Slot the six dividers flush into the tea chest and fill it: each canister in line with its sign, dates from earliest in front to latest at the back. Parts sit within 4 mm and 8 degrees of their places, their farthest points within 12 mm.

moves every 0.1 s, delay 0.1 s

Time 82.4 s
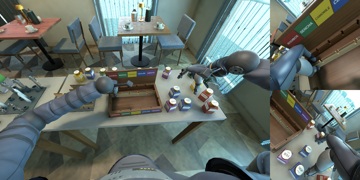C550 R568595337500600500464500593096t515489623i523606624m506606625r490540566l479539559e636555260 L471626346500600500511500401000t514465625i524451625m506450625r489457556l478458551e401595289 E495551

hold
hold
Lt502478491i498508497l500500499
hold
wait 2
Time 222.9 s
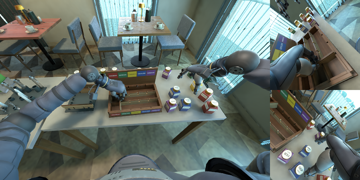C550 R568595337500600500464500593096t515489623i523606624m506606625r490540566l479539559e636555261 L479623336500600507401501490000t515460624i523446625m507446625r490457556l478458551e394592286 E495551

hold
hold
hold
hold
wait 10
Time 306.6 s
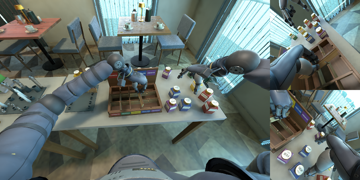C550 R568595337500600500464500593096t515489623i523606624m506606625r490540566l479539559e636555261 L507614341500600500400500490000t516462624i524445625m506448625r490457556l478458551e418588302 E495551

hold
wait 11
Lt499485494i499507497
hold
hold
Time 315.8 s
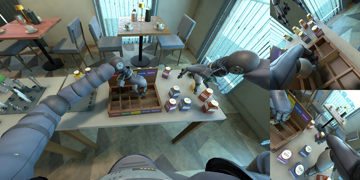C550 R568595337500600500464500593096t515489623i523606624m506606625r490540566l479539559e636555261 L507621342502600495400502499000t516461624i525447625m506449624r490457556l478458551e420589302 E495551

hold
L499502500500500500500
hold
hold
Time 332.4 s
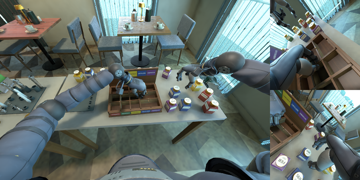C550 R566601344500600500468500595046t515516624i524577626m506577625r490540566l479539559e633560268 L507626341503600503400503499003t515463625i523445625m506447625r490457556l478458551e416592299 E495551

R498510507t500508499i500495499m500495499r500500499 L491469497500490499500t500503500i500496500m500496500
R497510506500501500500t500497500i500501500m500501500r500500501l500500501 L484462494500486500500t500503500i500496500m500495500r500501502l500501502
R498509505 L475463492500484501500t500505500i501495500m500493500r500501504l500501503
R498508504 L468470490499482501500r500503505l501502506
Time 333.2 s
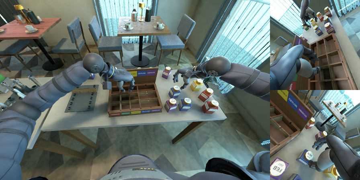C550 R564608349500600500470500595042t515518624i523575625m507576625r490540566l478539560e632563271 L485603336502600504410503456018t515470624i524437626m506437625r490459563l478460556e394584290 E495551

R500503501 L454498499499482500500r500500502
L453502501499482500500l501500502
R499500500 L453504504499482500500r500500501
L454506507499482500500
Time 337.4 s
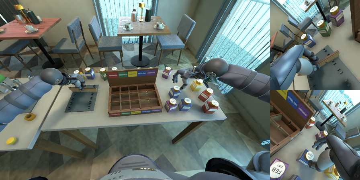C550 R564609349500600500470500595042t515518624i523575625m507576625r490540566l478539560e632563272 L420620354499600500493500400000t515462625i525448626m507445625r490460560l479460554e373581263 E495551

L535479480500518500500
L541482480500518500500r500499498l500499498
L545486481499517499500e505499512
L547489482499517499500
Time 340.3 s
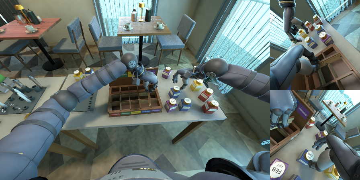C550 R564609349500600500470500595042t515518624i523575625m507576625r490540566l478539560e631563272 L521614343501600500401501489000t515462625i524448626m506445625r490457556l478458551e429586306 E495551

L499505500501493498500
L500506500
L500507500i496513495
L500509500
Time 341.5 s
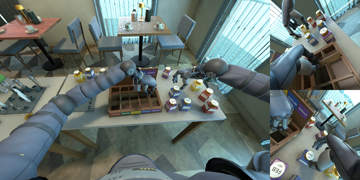C550 R564610349500600500470500595042t515518624i523575625m507576625r490540566l478539560e632563272 L521620343503600501402504481000t515462624i522447626m506446625r490457556l478458551e427590304 E495551

L497505499501502493500t508457474i493527485m498519489
L495505499502501490500t507456473
L497505500501500498500r500500499
L502505499499500510500t507458474i492528484m499519488
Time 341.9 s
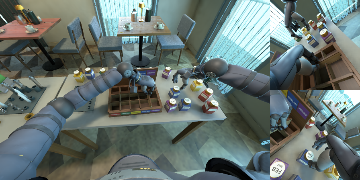C550 R564609349500600500470500595042t515518624i523575625m507576625r490540566l478539560e632563272 L521621343513599504402513483000t516460624i524447626m506446625r490457557l478458551e424593302 E495551

L505506499498500516500l501500499
L506505499498500515500
L501505499500500503500
L496504498501500491500
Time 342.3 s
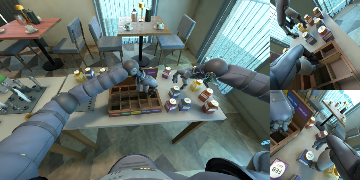C550 R564610349500600500470500595042t515518624i523575625m507576625r490540566l478539560e631563272 L521622343495600502402495483000t516461624i524448626m506446624r490457556l478458551e431588306 E495551

L493504499501500485500
L493505499501500486500
L497505499500500498500
L502505500499500510500
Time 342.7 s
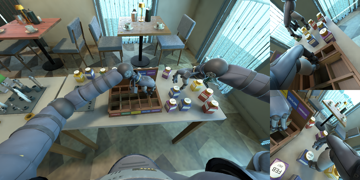C550 R564609349500600500470500595042t515518624i523575625m507576625r490540566l478539560e632563272 L521622343512599503402513482000t516460624i524448626m506446625r490457556l478458551e424594301 E495551

L506505500498500516500
L505506499498500515500
L501506499500500503500
L497506499501500491500
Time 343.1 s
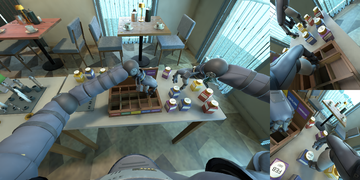C550 R564609349500600500470500595042t515518624i523575625m507576625r490540566l478539560e632563272 L522622343495600502402495482000t515461624i524449626m506447624r490457556l478458551e430589305 E495551

L494506499501500487500
L494507500501501488500
L498507500500501498500
L502507500499500508500
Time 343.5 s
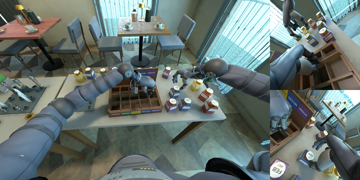C550 R564609349500600500470500595042t515518624i523575625m507576625r490540566l478539560e632563272 L521622343512599504402512483000t516461624i524448626m506446624r490457556l478458551e425594302 E495551

L502507500499500508500
L500507500
hold
hold
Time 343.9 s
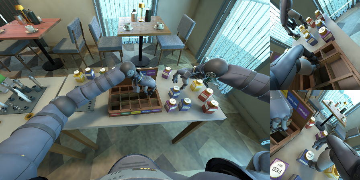C550 R564609349500600500470500595042t515518624i523575625m507576625r490540566l478539560e632563272 L521622343504600503402504483000t516461624i524448626m506446624r490457556l478458551e427592303 E495551

L499504500
L499502499500500500500i492528484m499518490r500499500
L497501499500500494500
L495502499501500490500
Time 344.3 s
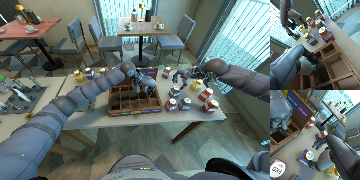C550 R564610349500600500470500595042t515518624i523575625m507576625r490540566l478539560e631563272 L521622343505600503402506483000t515461624i524448626m506446625r490457556l478458551e425593302 E495551

L498502499500500498500
L503502500499500509500
L505502500498500515500
L505503500498500515500e518481514
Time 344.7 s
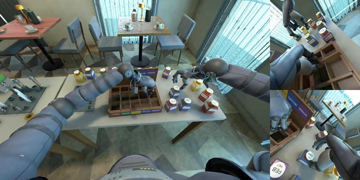C550 R564609349500600500470500595042t515518624i523575625m507576625r490540566l478539560e632563272 L521622343503600503402504482000t515461624i524448626m505446625r490457556l478458551e429590304 E495551

L501503500500500504500
L496503499501500491500
L493503498501500485500
L493503498501500486500i492529483m499518489
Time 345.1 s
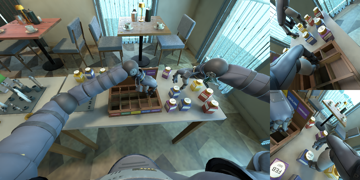C550 R564609349500600500470500595042t515518624i523575625m507576625r490540566l478539560e631563272 L521622343504600503402504482000t515461624i524448626m505446625r490457556l478458551e425592303 E495551

L498504499500500497500
L502504500499500509500
L504504500499500515500
L504504500499500513500
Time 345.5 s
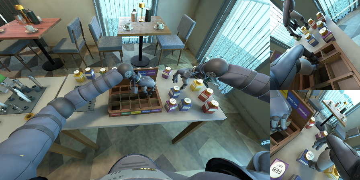C550 R564609349500600500470500595042t515518624i523575625m507576625r490540566l478539560e632563272 L521622343504600503402504482000t515461624i524448626m507446625r490457556l478458551e428590304 E495551

L501504499499500503500
L497503499500500494500
L496503498501501493500
hold
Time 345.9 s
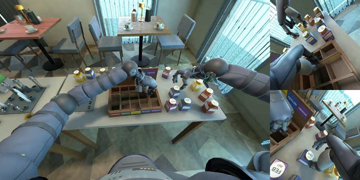C550 R564609349500600500470500595042t515518624i523575625m507576625r490540566l478539560e632563272 L521622343502600503402503482000t515461624i524448626m507446625r490457556l478458551e427591303 E495551

hold
L498502499501500495500
L496502499502500491500
L498502499502500498500
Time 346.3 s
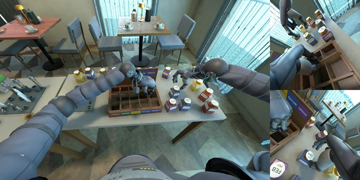C550 R564609349500600500470500595042t515518624i523575625m507576625r490540566l478539560e631563272 L520622343509600504402509482000t515461624i524448626m507446625r490457556l478458551e424594301 E495551

L502503500500500508500
L504503500499500514500
L505503499499500513500
L501503499500500503500
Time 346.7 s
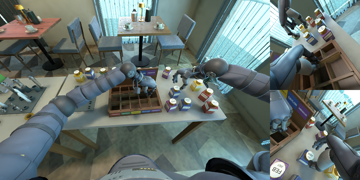C550 R564609349500600500470500595042t515518624i523575625m507576625r490540566l478539560e632563272 L521622343498600505402499482000t515461624i524448626m507446625r490457556l478458551e430589305 E495551

L497503498501500492500
L495504498501501487500
L495504498501501488500
L498504499500500498500
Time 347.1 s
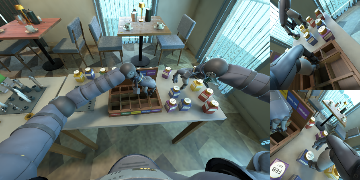C550 R564609349500600500470500595042t515518624i523575625m507576625r490540566l478539560e632563272 L521623343509599506402510483000t515461624i524448626m507446625r490457556l478458551e424594301 E495551

L502504500499500508500t507458475i491530482
L504504500499500512500
L504504500499500511500
L501504499500500503500
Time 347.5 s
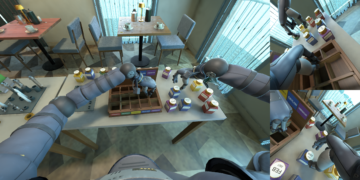C550 R564609349500600500470500595042t515518624i523575625m507576625r490540566l478539560e632563272 L521623343499600505402500482000t515461624i524449626m507447625r490457556l478458551e429590305 E495551

L498504498501501495500
L497504498500501494500
L498504499500500498500
hold
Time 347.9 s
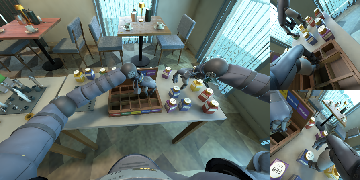C550 R564609349500600500470500595042t515518624i523575625m507576625r490540566l478539560e632563272 L521623343503600505402504482000t515461624i524449626m507447625r490457556l478458551e427592303 E495551

hold
L499502499
L499500500
L498500500500501496500
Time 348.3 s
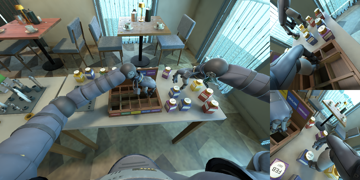C550 R564609349500600500470500595042t515518624i523575625m507576625r490540566l478539560e632563272 L521623343503600505402504482000t516461624i524449626m507447625r490457556l478458551e427592303 E495551

L497501500500501494500
L500501501500500502500
L504501501499500511500
L503501500500500507500
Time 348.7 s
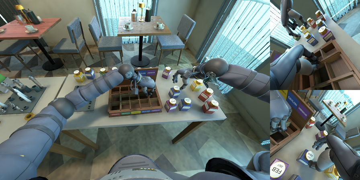C550 R564609349500600500470500595042t515518624i523575625m507576625r490540566l478539560e632563272 L521623343506600505402506483000t516461624i524449626m507447625r490457556l478458551e427592302 E495551

L499502500501500498500e494501498
L497503499500500495500e492504496
L498504499
L500505499
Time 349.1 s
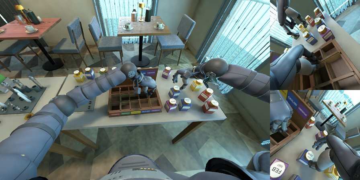C550 R564609349500600500470500595042t515518624i523575625m507576625r490540566l478539560e632563272 L521623343503600505402504482000t516461624i524449626m507447625r490457556l478458551e427591303 E495551

L500505499
L500505499
hold
hold
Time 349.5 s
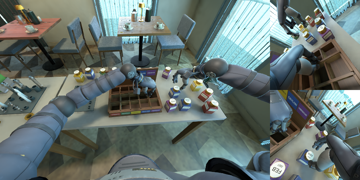C550 R564609349500600500470500595042t515518624i523575625m507576625r490540566l478539560e632563272 L521624343503600505402504482000t516462624i524449626m507447625r490457556l478458551e427591303 E495551

L500505499
L500507499
L500509499501500500500
L500511499
L500513500
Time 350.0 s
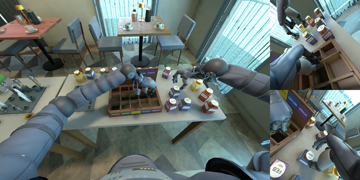C550 R564609349500600500470500595042t515518624i523575625m507576625r490540566l478539560e632563272 L521624344504600506402505482000t515462624i524449626m507447625r490457556l478458551e427592303 E495551

L499514500
L500509500
L499508500t508458475i491530482m498516490
hold
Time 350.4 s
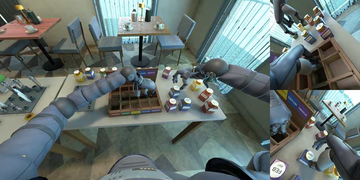C550 R564609349500600500470500595042t515518624i523575625m507576625r490540566l478539560e632563272 L521627344504600506402505482000t516461624i524449626m507447625r490457556l478458551e427593303 E495551

hold
R501508501 L500506500t508460478i492529483m498515491
R500515500 L500504500t506467484i493525486m499511494
R500518500 L500503500t505474489i494521489m499508496
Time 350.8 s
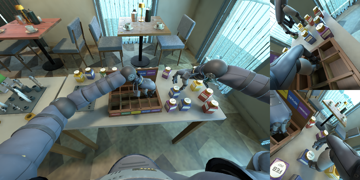C550 R564612349500600500470500595042t515518624i523575625m507576625r490540566l478539560e632564272 L521627343503600506402504482000t516462624i524449626m507447625r490457556l478458551e427593302 E495551

R500516500t500504500i500497500m500497500 L500502500t504482494i496515493m499505498
R500510501i500496500m500496500 L500501500501500500500t501493498i499505498m499502499
R500505500t500504500i500496500m500496500 L499499500t500500499i499499500m500499500
R500502500t500503500i500496500m500496500 L499492499t500501500i500498500m500498500
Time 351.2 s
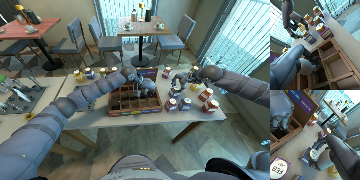C550 R564617349500600500470500595035t515522624i523572625m506572625r490540566l478539560e631565271 L521626343503600506402504482002t516463625i524448626m507446625r490457556l478458551e426593302 E495551

Rt500503500i500496500m500496500 L500481500t500502500i500497500m500497500
Rt500503500i500496500m500496500 L500468501t500503500i500497500m500496500
Rt500499500i500501500m500501500 L498459502499500500500i499493500r500501502l500501501
Rt500504500i500499500m500499500r500500499l501500499 L492454506t499510500i499487500m500489500r500502506l500502505
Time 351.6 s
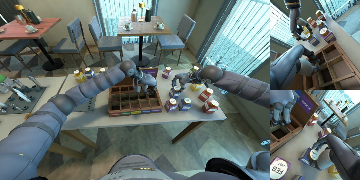C550 R564617349500600500470500595032t515522624i523569625m507570625r490540566l478539560e631565271 L521614344503600506402504482009t516466625i524443626m507441625r490457556l478459551e426587305 E495551

Rt500509498i500497499m500497499r500500497l501500498 L485454512t499517500i499482499m499483500r500501504l500501504
Rt501511498i500495499m500495499l501500497 L478457518499500501500t500514499i500485499r500503504l501501506
R499499500r500500497 L474461522r500502504
R497493499501501500500t501510498i499494499m499493498r500500497l501500497 L471466525499500501500t500502500l501501504
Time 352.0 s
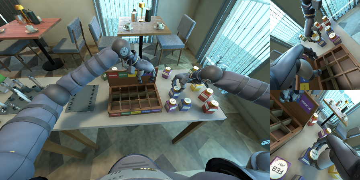C550 R564617349500600500470500595030t515524624i524569625m507570625r490540563l479539557e631565271 L512595351502600505402503482041t515481624i523425625m506425625r490460562l479461557e424577309 E495551

R493485497501502500500r500500497 L468471528498500501500l500500502
R485478493r500500497l500500498 L465477530r500500502
R476474489499502500500t500511498r500501497l500500498 L462485531499500500500
R469472487 L461496532499500501500r500499501
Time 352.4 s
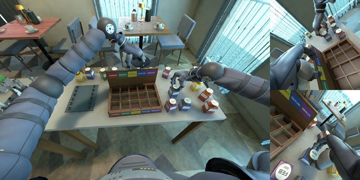C550 R558609346500600500473500596030t515524624i523568625m506569625r490540560l479540554e630565275 L497585364502600503402502482043t515482625i524425625m506425625r490461565l478461559e421569310 E495551

R464473485500502499500r500501497l500501498 L462508531499500501500r500499501
R462475483500502499500 L468523527499500501500
R461477482500502500500e478500534 L475535522499500501500e498505498
R459481482500502500500r500501499l500501499 L484542515
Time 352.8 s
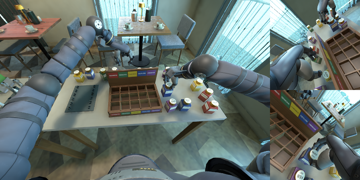C550 R542598339500600500476500597030t515524624i523568625m506569625r490541557l478541552e622566288 L483594376500600500402500482043t515482625i524425625m506425625r490460566l479461559e420569310 E495551

R458484482500502500500 L490542508
R457490481499502500500 L495534503
R458496481499503500500r499501499l500501499 L498523501500500501500
R464508483500503500500 L500512500
